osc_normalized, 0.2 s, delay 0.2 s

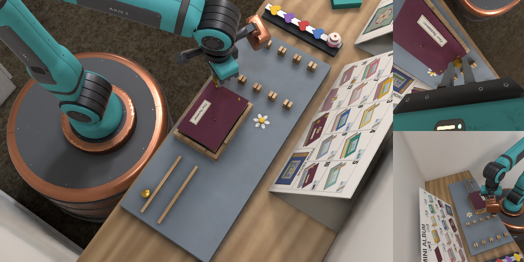R 492 -26 125, 0 0 -100, -61 79 0, 20. Base. Camera 584 -568 1140, -11 36 -93, 98 17 -5

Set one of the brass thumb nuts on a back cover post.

[0.000, -0.003, -0.031, 0.000, 0.000, 0.000, 1.00, 0.000, 0.000, 0.000]
